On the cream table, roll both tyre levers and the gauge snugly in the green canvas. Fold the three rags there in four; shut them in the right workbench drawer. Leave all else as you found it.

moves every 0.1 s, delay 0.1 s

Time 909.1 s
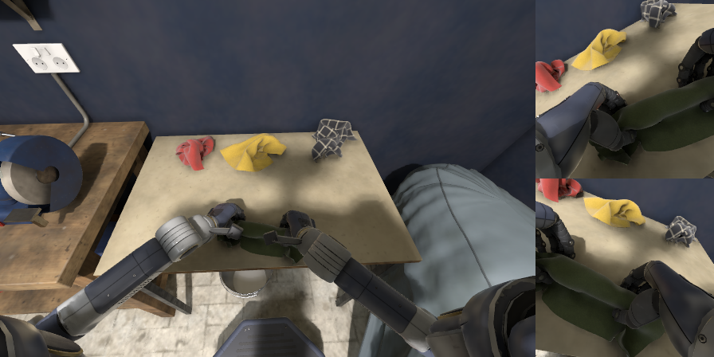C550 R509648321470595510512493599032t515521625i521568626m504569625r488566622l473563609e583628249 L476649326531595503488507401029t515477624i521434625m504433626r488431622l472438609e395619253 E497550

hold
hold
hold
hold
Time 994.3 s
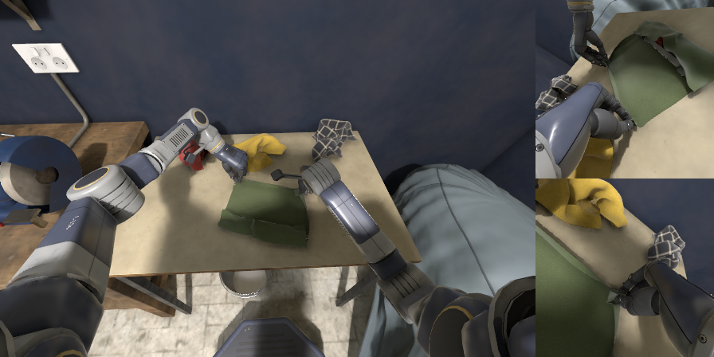C550 R527647359500600500512500599000t520545624i521558626m505541622r487547622l472549609e571627277 L471647371502600499403502525000t514461625i516447626m506455563r490457556l478459551e422585310 E497550

R500500513500496500500 L494500503500495501500
R500499516500495500500 L493500504500494500500
R500499516500495499500 L494500504500493500500
R499499516500495499500 L494500504500494501500
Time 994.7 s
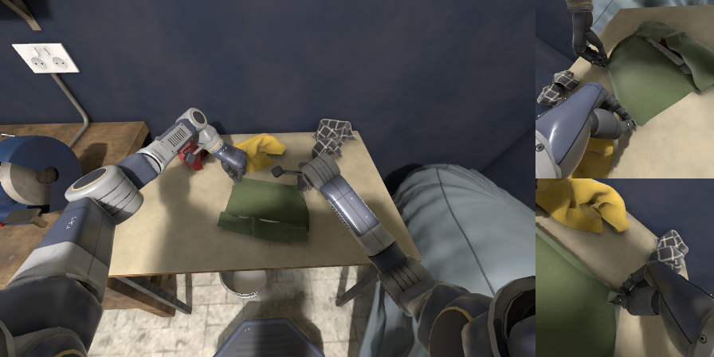C550 R526647364500600500506500600000t520545624i521558626m505541622r487547622l472549609e571624282 L470647373502600499402502518000t514461625i516447626m506455563r490457556l478459551e421585309 E497550

R499500515501495500500 L494500504500494501500
R499500516501495500500 L495500504501493501500
R498501516500495500500 L495501504501493500500
R497501516500494500500 L495502504500494500500
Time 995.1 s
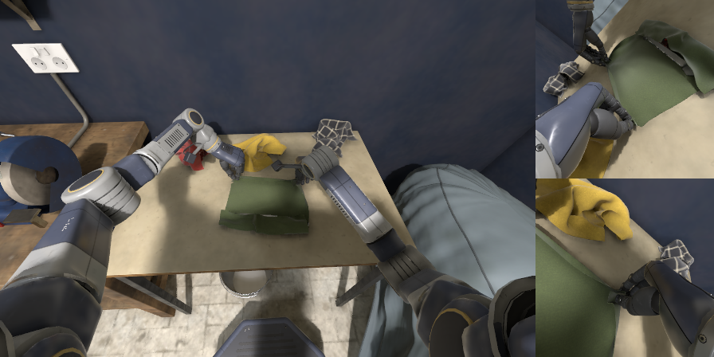C550 R525647371500600500498500600000t520545624i521558626m505541622r487547622l472549609e571621287 L468647375501600500400501509000t514461625i516447626m506455563r490457556l478459551e419586309 E497550

R497502516501493500500e502490512 L495503503500494500500
R497502516501494500500e502490512 L495503503500493500500
R498501514501495500500 L495502503500494501500
R499501509500496500500 L497501502500496501500
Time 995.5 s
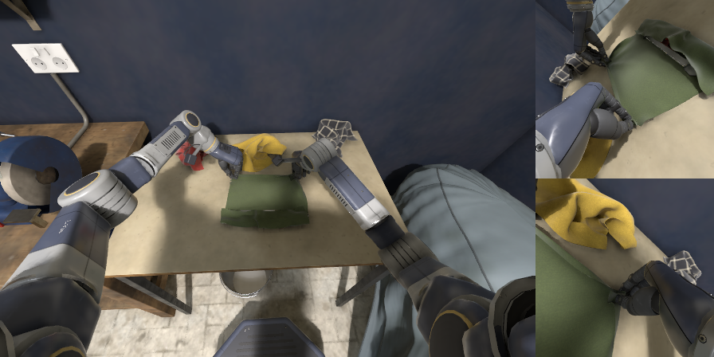C550 R523648379500600500488500599000t519545624i521558626m505541622r487547622l472549609e572617292 L467648377502600500400502500000t514461625i516447626m506455563r490457556l478459551e418586308 E497550

hold
hold
hold
hold
hold
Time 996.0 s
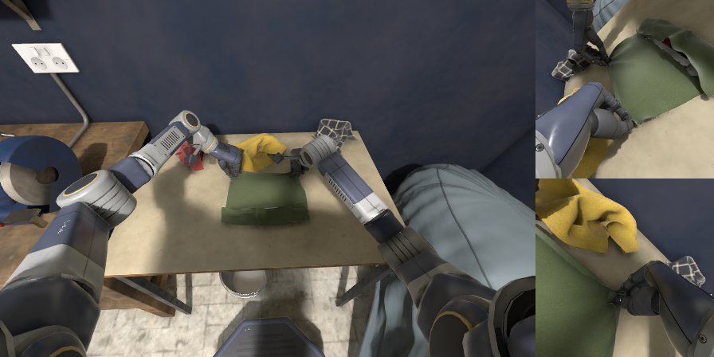C550 R523649380500600500487500599000t519545624i521558626m505541622r487547622l472549609e572616292 L467648377501600500400501498000t514461625i516447626m506455563r490457556l478459551e418586308 E497550

Rt498515493i500488495m500503501r500503500l500502500 Lt503481493i504519492m500500501r500500501l500500501
Rt497501498i500497498m499513503r500511501l499508501 Lt502495497i501505497m500501505r500500503l501502502
Rt496486500i500506499m499521503r500515500l499515501 Lt501509499i499490500m500499508r500502507l501502505
Rt496482500i500509499m499524503r500515500l500516500 Lt501513499i499486499m500501509r500502508l501502507
Rt496481501i500510500m500515501r501508499 L499500498t501514500i499485499
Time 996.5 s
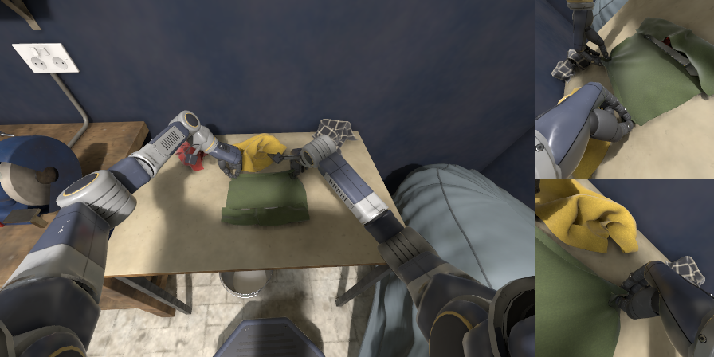C550 R523649380500600500487500599017t516532624i521564625m504564626r487563622l471565610e572616292 L466648377501600500400501498008t515469624i516438625m506456572r490459564l479461557e418586308 E497550

Rt498490500i500506500r500507500l501506499 Lt500508501i499492500m500501504r500501503
Rt499497500i500502500l501504499 Lr500500502l500500502
hold
Lt500499500r500500501
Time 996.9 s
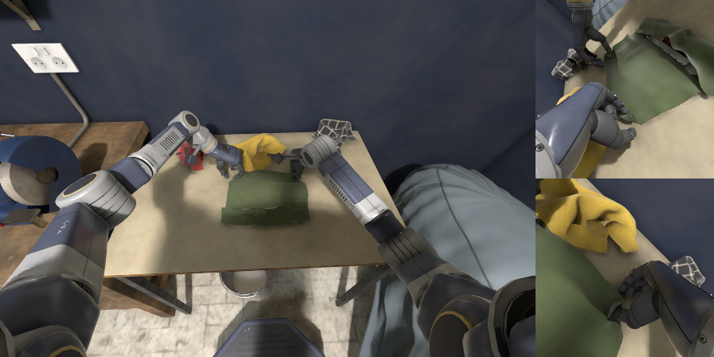C550 R523649380500600500487500599027t514526624i521568625m504567626r487567622l472570609e572617292 L466648377501600500400501498015t515474625i515432625m506457574r490459566l479461560e418587308 E497550

hold
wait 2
R501496500 L500496499
R502490501 L499491499
R503486502 L498488500
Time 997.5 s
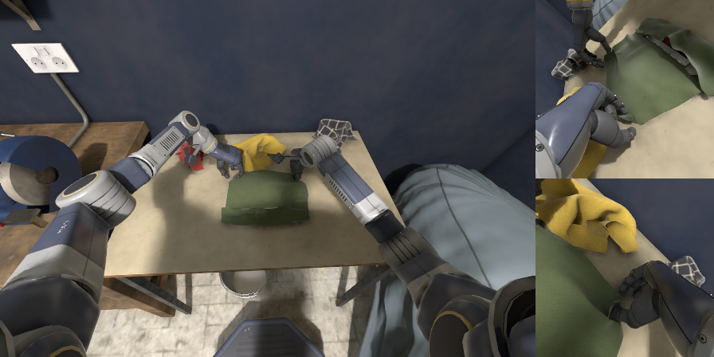C550 R524648380500600500487500599026t514526624i521568625m504567626r487568622l472570609e572616293 L466647377501600500400501498014t515474625i515432625m506457574r490460566l479461560e417586308 E497550

R503486502 L497487500
R503487502 L497487500
R503487502 L498487500
R502490501 L499490499
